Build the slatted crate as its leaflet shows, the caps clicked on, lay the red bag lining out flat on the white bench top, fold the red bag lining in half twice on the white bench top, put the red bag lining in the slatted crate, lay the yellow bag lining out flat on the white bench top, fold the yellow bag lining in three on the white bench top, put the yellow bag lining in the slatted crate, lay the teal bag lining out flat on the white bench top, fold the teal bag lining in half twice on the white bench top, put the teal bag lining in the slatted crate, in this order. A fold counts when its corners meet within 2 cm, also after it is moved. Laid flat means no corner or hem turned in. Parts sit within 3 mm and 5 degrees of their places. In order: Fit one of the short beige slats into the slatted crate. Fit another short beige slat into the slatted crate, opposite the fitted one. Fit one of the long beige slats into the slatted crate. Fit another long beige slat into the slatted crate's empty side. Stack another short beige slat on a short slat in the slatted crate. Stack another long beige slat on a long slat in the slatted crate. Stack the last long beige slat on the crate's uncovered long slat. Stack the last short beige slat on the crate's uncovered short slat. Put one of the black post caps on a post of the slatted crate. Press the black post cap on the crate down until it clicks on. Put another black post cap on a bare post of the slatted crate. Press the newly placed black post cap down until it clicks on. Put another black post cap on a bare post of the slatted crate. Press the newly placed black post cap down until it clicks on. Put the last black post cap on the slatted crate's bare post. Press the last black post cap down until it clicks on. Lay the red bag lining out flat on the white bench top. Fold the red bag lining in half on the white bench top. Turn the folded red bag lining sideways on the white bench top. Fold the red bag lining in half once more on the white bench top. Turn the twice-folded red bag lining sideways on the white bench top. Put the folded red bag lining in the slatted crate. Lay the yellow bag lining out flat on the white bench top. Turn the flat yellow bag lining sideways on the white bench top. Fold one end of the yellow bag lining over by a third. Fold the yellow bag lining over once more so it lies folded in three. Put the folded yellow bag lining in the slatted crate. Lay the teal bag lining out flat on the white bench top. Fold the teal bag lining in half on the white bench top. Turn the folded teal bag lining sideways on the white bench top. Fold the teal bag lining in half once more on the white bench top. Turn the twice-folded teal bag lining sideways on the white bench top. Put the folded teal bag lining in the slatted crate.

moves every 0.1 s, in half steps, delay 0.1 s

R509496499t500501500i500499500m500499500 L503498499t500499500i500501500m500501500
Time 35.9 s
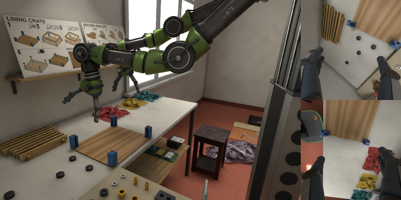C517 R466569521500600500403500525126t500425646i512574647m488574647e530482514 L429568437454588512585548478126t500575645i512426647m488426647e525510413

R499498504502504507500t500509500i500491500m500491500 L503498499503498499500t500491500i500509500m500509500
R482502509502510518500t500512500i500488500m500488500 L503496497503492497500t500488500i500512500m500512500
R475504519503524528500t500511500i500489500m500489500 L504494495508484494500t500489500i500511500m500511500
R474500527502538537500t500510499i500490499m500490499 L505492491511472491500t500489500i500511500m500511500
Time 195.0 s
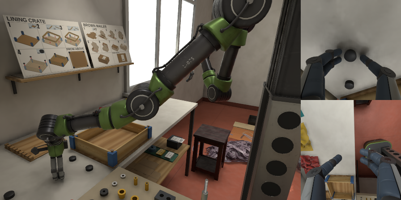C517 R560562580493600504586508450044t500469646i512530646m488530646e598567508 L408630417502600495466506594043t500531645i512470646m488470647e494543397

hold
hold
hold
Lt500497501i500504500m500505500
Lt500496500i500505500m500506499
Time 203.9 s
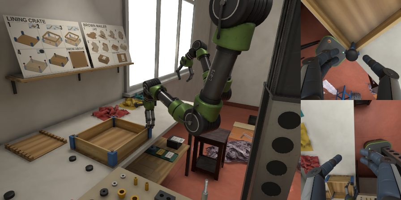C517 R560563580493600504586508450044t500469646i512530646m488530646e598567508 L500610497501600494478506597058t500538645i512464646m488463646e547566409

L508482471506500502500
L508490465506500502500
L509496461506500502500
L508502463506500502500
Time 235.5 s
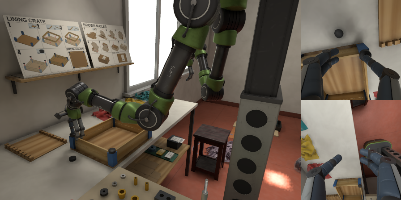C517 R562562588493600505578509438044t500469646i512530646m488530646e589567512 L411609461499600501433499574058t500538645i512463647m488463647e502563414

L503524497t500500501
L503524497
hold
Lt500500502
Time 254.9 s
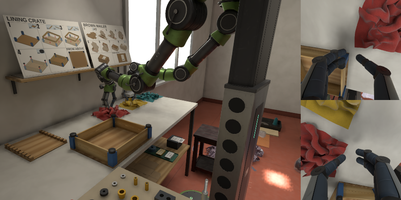C517 R466604593512599499599488496024t500479645i512520647m488520647e553547551 L435603549494599484553516584024t500521645i512480647m488480647e491549481

hold
hold
hold
hold
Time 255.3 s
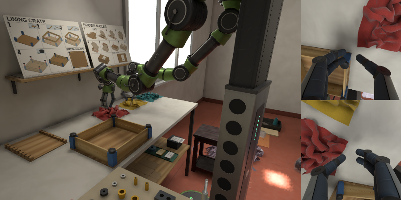C517 R464604590513599499599487496024t500479645i512520647m488520647e552547551 L434603547495599485552515584024t500521645i512480647m488480647e491549481

hold
L502498494500500500500
hold
hold
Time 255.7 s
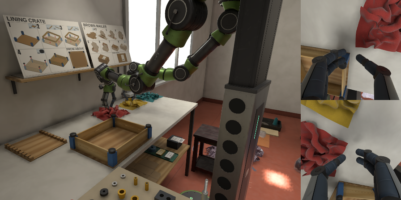C517 R465604591512599499599488496024t500479645i512520647m488520647e553547551 L434603548495599485553516584024t500521645i512480647m488480647e491549481

hold
L502498501
hold
R503504499e497502503 L503504499e497502503
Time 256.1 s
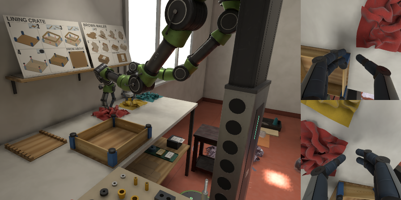C517 R465604591512599499599487496024t500479645i512520647m488520647e553547551 L434603548495599485553516584024t500521645i512480647m488480647e491549481

R503518497e497516503 L503518499e497518503
R503538499e497534503 L503538499e497534503
R503556499e497546503 L503556499e497546503
R502564501e495550503 L503564499e497550503
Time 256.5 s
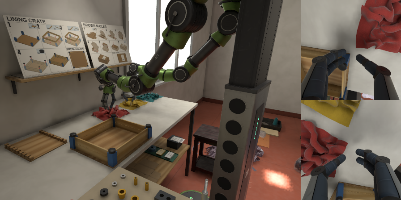C517 R465608591512599499599487496024t500479645i512520647m488520647e553552551 L434607548495599485553516584024t500521645i512480647m488480647e491554481

R502560501e495550503 L503562499e497550503
R503554499e497550503 L503554499e497550503
R503546499e497550503 L503546499e497550503
R503534499e497546503 L503532499e497546503
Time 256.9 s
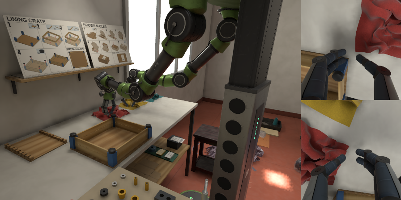C517 R465617591512599499599488496024t500479645i512520647m488520647e553558551 L434616548495599485553516584024t500521645i512480647m488480647e491560481

hold
hold
R501498498
hold
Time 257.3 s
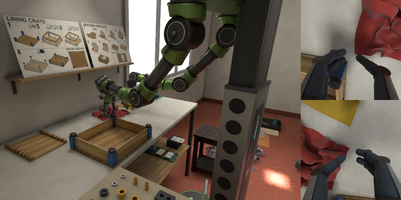C517 R465621591512599499599488496024t500479645i512520647m488520647e553564551 L434621548495599485553516584024t500521645i512480647m488480647e491567481

hold
R503504499 L501504498
R504510499 L501512498502500501500
R504522499 L503524499504500501500
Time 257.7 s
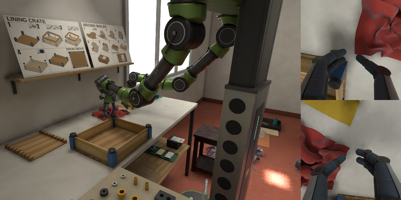C517 R465621591512599499599488496024t500479645i512520647m488520647e553564551 L434621548495599485553516584024t500521645i512480647m488480647e491566481

R504532501 L504534499506500502500
R504536501 L504540499506500502500
R504534501 L503540499506502502500
R504528499 L503532499506502502500
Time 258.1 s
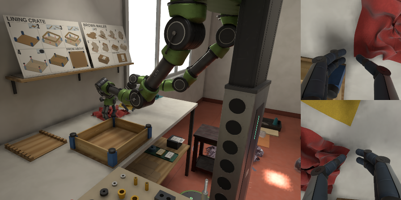C517 R465627591513599499599487496024t500479645i512520647m488520647e553564551 L434626548494599487552514584024t500521645i512480647m488480647e492568480

R504518499 L503520499
hold
hold
hold
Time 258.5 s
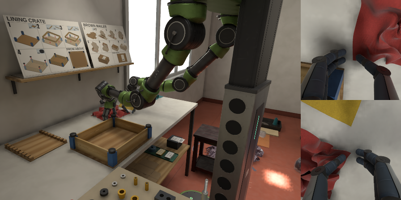C517 R465629591512599499599488496024t500479645i512520647m488520647e553564551 L434629548494599490553512584023t500521645i512480647m488480647e492568479

hold
R504504499 L508504503
R508504496 L515504507
R513504494t500500501 L528504518t500502501
R520504490 L544502526
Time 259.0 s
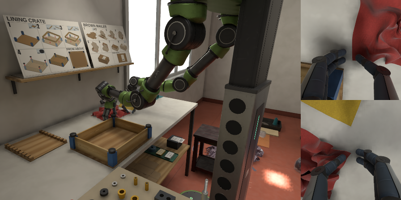C517 R466630591512599499599488496024t500479645i512520647m488520647e553565551 L435630549493599490553512584021t500519645i512480647m488480647e493568480

R531504483 L562502529t500504502
R544506475t500499501 L576502526t500505502
R558506465 L588502515
R569506458 L594504498t500505502
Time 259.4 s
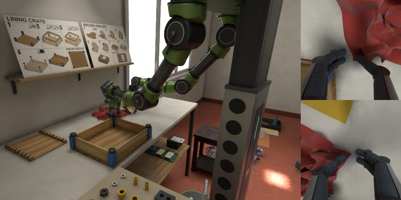C517 R469630589512599500599488496024t500480646i512520647m488520647e557568549 L443630553493599490553512584021t500519645i512480647m488480647e497570480

R580506451 L596504480
R586506445 L594504464t500505501
R591506442 L595504452t500505501
R594506441t500499500 L594504447t500505501
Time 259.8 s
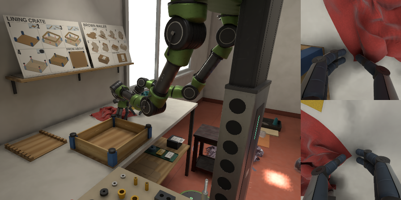C517 R482629581511599500599489496024t500479646i512520647m488520647e572578541 L459629551493599490553512584023t500521646i512480647m488480647e509578472

R594506441 L593504443
R593506443t500498500 L591506442
R593506445 L590506442
R594506447 L589506444t500502501
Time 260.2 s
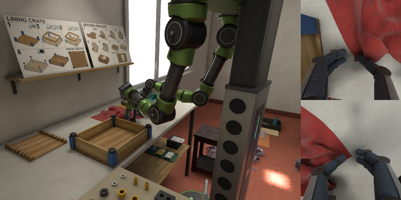C517 R495630573511599500599489496024t500479645i512520647m488520647e583582535 L472629543493599491553512584025t500522646i512480647m488480647e517582464

R596506454 L586506445
R598506466t500500501 L584504446
R601506482 L579504449
R603506495 L573504453
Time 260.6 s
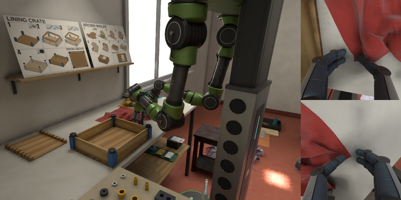C517 R509630566511599500599489496025t500478645i512520647m488520647e597585528 L486629535493599491553512584024t500522646i512480647m488480647e525585453

R605506508 L568504455
R606506517 L565506457t500502500
R605506525 L562506460t500501500
R604506529 L558504460
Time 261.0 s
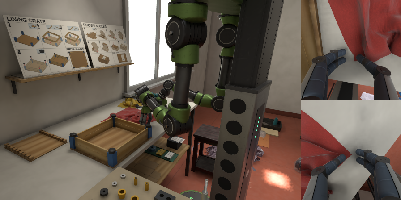C517 R525630566511599499599489496025t500478646i512520647m488520647e609586522 L497629528493599491553512584024t500522646i512480647m488480647e531586443

R600506536 L554504466
R598506542 L549504468
R597506545 L546504469
R595506549t500500501 L544504471t500502501
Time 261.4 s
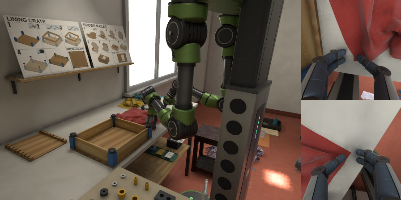C517 R541630572511599499599489496025t500479646i512520647m488520647e616585515 L505630522493599490553512584024t500521645i512480647m488480647e535586435

R595506549 L544504471
R595506551 L543504472
R591506554 L538504475
R588506559t500499500 L533504477
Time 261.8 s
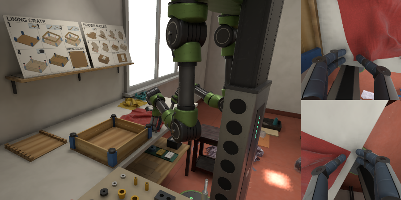C517 R558629581511599499599489496024t500479646i512520647m488520647e615584509 L513630517493599490553512584023t500521645i512480647m488480647e537585427

R581506568 L525504481
R571506571 L519504487
R560506571
R548506565 Lt500501501
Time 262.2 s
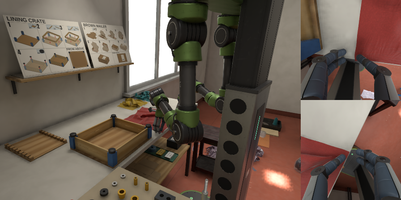C517 R570630592511599499599489496025t500479645i512520647m488520647e610585512 L517629515493599490553512584025t500522645i512480647m488480647e538584424

R536504550 L503504497
R524504534
R514504520501500498500
Lt500502501
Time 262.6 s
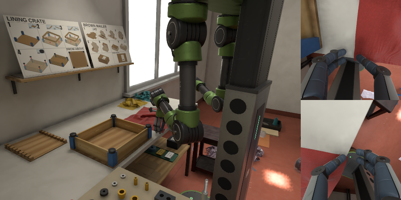C517 R576630599511599499599488496024t500480645i512520647m488520647e608586517 L517629515494599490553512584024t500521646i512480647m488480647e538584424

hold
Rt500498501
Lt500501501
hold
R503500499 L503500497
R501492498 L503494499
R498476499t500498501 L500476500
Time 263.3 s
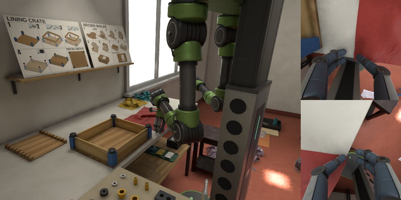C517 R576630600512599499599488496024t500480645i512520647m488520647e608586517 L517629515494599490553512584024t500521646i512480647m488480647e538584424

R491454501500498500500 L496452507t500501500
R477438507500492500500t500500499 L482438517t500500499
R454436516500484500500 L463436530500502500500t500499499
R432450527500478500500 L443450544500504500500
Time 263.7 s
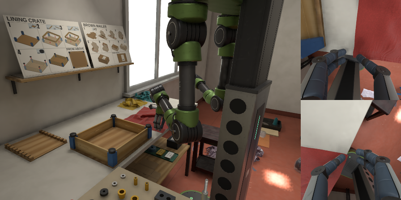C517 R575624601512599500599488497025t500478646i512520647m488520647e607586519 L517624516493599490553512584025t500522646i512480647m488480647e537585427

R414470536499472502500t500501500 L426470555500506500500
R416488537499472502500 L426488555
R431496529499476502500 L441498543500504500500
R456500519 L463500528
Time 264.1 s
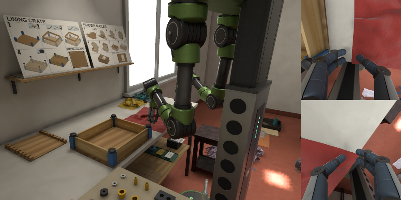C517 R561618607512599501598488513024t500479645i512520647m488520647e602585533 L505618525494599490555512582024t500521646i512480647m488480647e532586442

hold
hold
R499498497502498501500
hold
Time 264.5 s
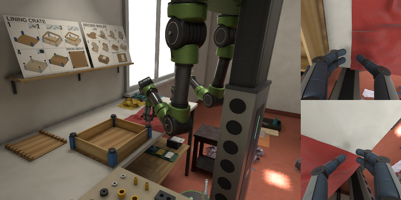C517 R557618609511599502598489518024t500479645i512520647m488520647e601585535 L502618528493599490556512582024t500521646i512480647m488480647e531586444

L498500499
R501500498500500500500
B500493503
B500481509
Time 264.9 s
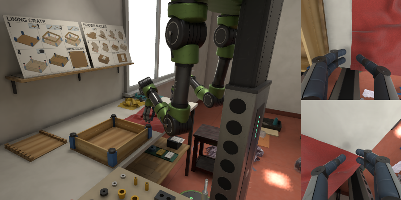C517 R557618609511599502598489518024t500479645i512520647m488520647e602585535 L501618528493599490556512582024t500521646i512480647m488480647e531586445

R504500501 B500467515
B501456519
B501447523
B502442525
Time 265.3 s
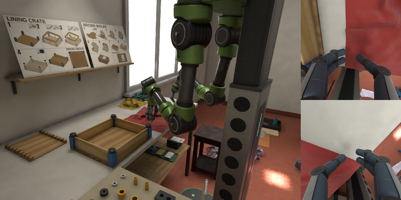C517 R560618618511599503597488523024t500479645i512520647m488520647e609585550 L508618535494599490552512585024t500521646i512480647m488480647e544586455

B502440526
B502443525
B501448524
B501457520
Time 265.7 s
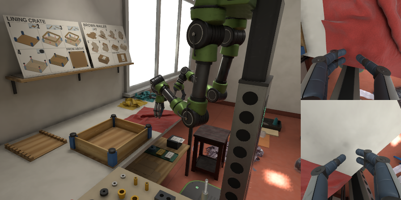C517 R565618636511599503595489530024t500479645i512520647m488520647e619585570 L520618549494599489546512588024t500521646i512480647m488480647e561586471

B500468515
B500481508
B500492503
hold
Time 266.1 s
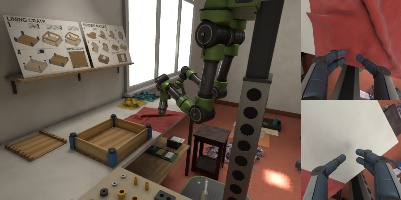C517 R567618644511599503594489533024t500479645i512520647m488520647e622585578 L525618555495599489542512590024t500521646i512480647m488480647e567586477

hold
hold
hold
R488500498500496500500 L489498501
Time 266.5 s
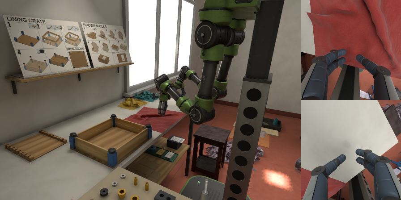C517 R566618644511599504593488534024t500479645i512520647m488520647e622585578 L524618555495599489542512590024t500521646i512480647m488480647e567586478

R469498492500492500500 L469498498500502500500
R436498483500482500500 L434500496
R407498477500474500500 L404500497500504500500
R381498472499468502500 L379500497500506500500
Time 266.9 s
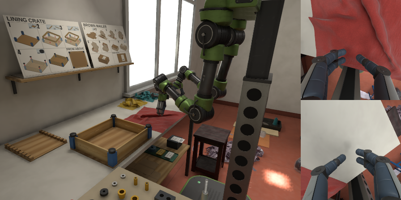C517 R560618643511599504591488539024t500479645i512520647m488520647e619585581 L518618555495599489543512590024t500521646i512480647m488480647e564586482

R367498470499464502500 L364498496500508500500
R359498467499462502500 L356498495500508500500
R357496466501462503500 L352498494499508502500
R356496464502460501500 L352498494501508503500
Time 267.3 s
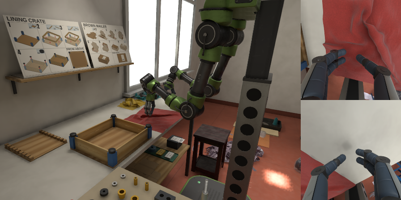C517 R542618639510599506583489554024t500479645i512520647m488520647e610582586 L499618555495599489546512588024t500521646i512480647m488480647e555584489

R356496464502460501500 L354498495
R356496464500460500500 L353498497499506502500
R359498467499462502500 L358500496499506502500
R371504469499466502500 L374506497499506502500
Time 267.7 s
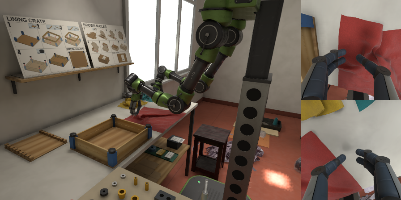C517 R518618633509599509569488572024t500479645i512520647m488520647e595576592 L475618554494599490549512586024t500521646i512480647m488480647e539578496

R391512473501470503500 L398514497502506501500
R422516480502478501500 L434518496
R454518486502486501500 L463516496
R479512493 L485510499
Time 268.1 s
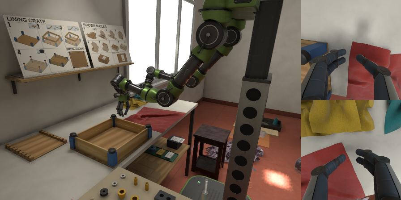C517 R498620629507599510555488583024t500479645i512520647m488520647e580567596 L456620554494599490552512585024t500521646i512480647m488480647e525571501

R494506498499498502500 L496504499499500502500
hold
L502498501
hold
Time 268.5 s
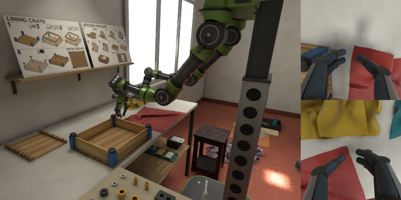C517 R495622628507599511553488584024t500479645i512520647m488520647e577565596 L454622554494599490552512584024t500521646i512480647m488480647e523570501

hold
hold
R501498498 L503498499
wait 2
R501498498
hold
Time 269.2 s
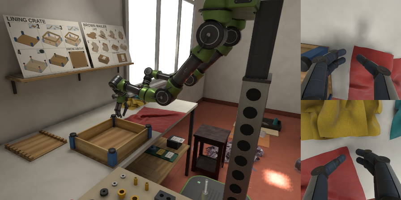C517 R495622628506599510553488584024t500479645i512520647m488520647e577565596 L454622554494599490552512584024t500521646i512480647m488480647e523570502

hold
R503502499 L503504499
R503510499 L500510500
R504522499 L500520500
R506530500 L500530500
R507536498 L500536500
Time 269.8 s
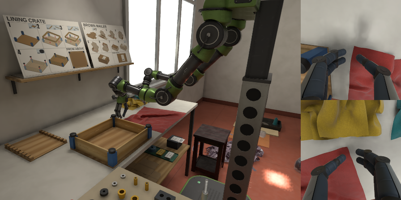C517 R495623628506599510553488584024t500479645i512520647m488520647e577565596 L454623554494599490552512584024t500521646i512480647m488480647e523570502

R507534498 L500534500
R505526497 L500526500
R504516499 L501516498
hold
